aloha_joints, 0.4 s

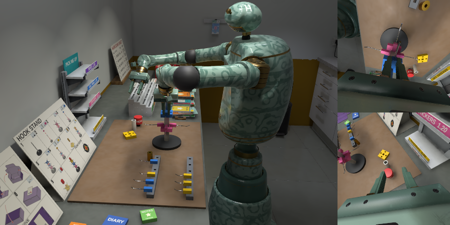R joints 76 43 -71 64 -87 74 -83, 621 -226 996, 23 67 -71, 95 -32 0, 45. L joints 103 36 -105 114 115 -74 8, 416 78 1001, 0 -26 -96, 100 1 0, 13. Torso joints 358. Base. Camera 327 1412 1549, 5 -92 -38, -100 -6 0
[1.798, 0.626, -1.835, 1.995, 2.002, -1.288, 0.134, 0.12, 1.324, 0.750, -1.243, 1.124, -1.513, 1.287, -1.450, 0.41, 0.358, 0.000, 0.000, 0.000]

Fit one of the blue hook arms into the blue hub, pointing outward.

[1.796, 0.625, -1.836, 1.996, 1.998, -1.286, 0.135, 0.27, 1.324, 0.749, -1.243, 1.123, -1.512, 1.287, -1.450, 0.41, 0.358, 0.000, 0.000, 0.000]
